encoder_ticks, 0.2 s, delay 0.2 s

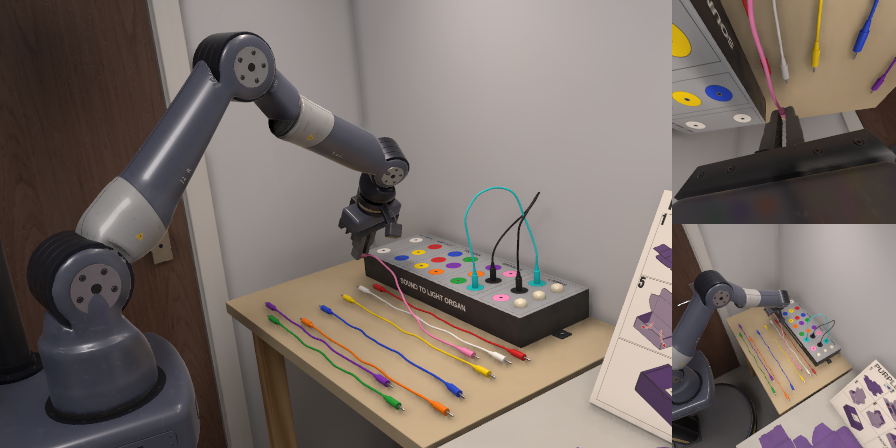R joints -15 54 68 36 60 70, 573 253 81, -8 50 -86, -96 -26 -7, 8. Torso joints 535. Base. Camera 61 -956 554, 34 89 -30, 91 -39 -11
1878,2665,2816,2452,2729,2846,8,535,0,0,2048

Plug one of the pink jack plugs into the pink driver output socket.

1849,2652,2713,2111,2765,2976,0,535,0,0,2048
